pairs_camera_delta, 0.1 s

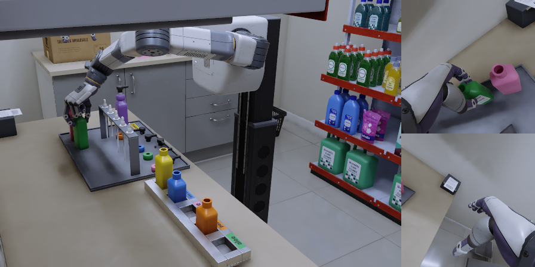R -503 -395 1717, -1 92 39, -90 16 -40, 96, tips 15 -12 123, 21 106 124, 4 106 125, -13 107 122, -28 104 102. L -427 -45 1443, -2 92 39, 81 -22 55, 32, tips 15 -21 124, 23 -68 125, 7 -68 125, -9 -40 60, -21 -40 55. Base. Camera 640, 1 -92 -39

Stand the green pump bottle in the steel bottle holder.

R: position x=+0 y=+0 z=+0 thumb thumb_x=+0 thumb_y=+0 thumb_z=+0 | L: position x=+3 y=-12 z=-9 grip=-15 thumb thumb_x=+2 thumb_y=-24 thumb_z=-6 index index_x=-2 index_y=+12 index_z=-3 middle middle_x=-1 middle_y=+11 middle_z=-4 ring ring_x=+0 ring_y=+0 ring_z=-2 little little_x=+0 little_y=+0 little_z=-1 | base forward=+0 left=+0 turn_left=+0.0
